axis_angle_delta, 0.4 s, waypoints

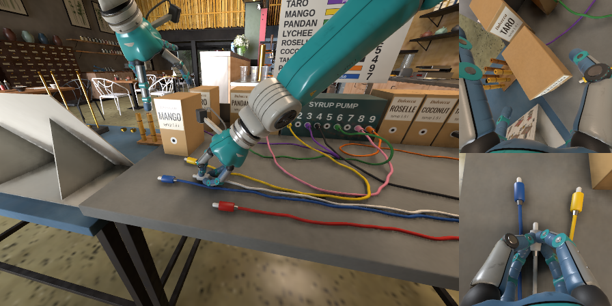R 494 -6 23, 25 60 -76, 45 -77 -46, 11, tips 0 -6 123, 7 0 123, 0 18 123, -18 0 123. L 636 76 217, 59 -26 -76, -40 -91 0, 112, tips 0 63 123, 96 0 109, 0 -63 123, -96 0 109. Base. Head -9 28. Camera 167 -14 244, 88 -14 -46, -15 -99 0

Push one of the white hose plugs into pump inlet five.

right position: 0.0 0.0 3.4; rotation: -0.66 -0.61 -0.43 0.1; gripper: 0.0; thumb: 0.0 0.9 -0.5; index: -1.5 0.0 -0.8; middle: 0.0 -1.5 -0.7; ring: 1.5 0.0 -0.7
left position: 0.0 0.0 0.0; gripper: 11.2; thumb: 0.0 0.0 0.0; index: -0.1 0.0 0.0; middle: 0.0 -0.1 0.0; ring: 0.0 0.0 0.0
base: 0.0 0.0 0.0
head: 0.1 0.0
